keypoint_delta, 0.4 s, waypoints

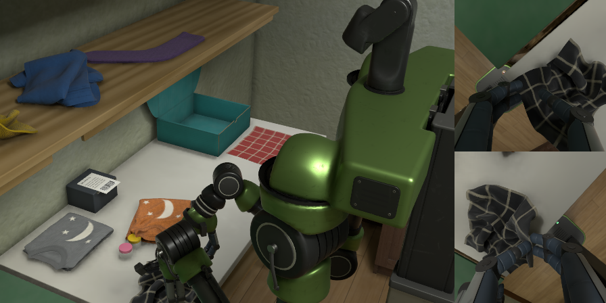R -46 946 1109, 0 100 0, 96 0 29, 0, tips 0 -7 142, 12 8 145, -12 9 145. L -106 968 984, 0 100 0, -32 0 95, 25, tips 0 22 146, 12 -21 147, -12 -21 147. Base. Camera 1040, 1 49 87, 100 -3 0

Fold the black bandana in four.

Rt500514493i500487495m500486494 L504510504496500514506500484t500508500i500492500m500492500 B500500500
